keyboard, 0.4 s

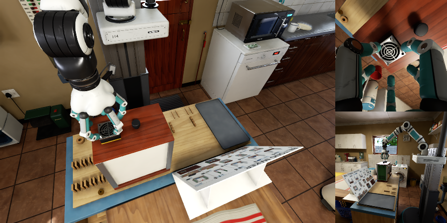R -167 384 277, 0 100 0, 33 0 -94, 72, tips 0 -44 146, 42 -14 147, 25 35 146, -26 36 146, -42 -14 146. Base. Camera 757, 3 76 65, 100 -4 0

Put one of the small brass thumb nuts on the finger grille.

> r10
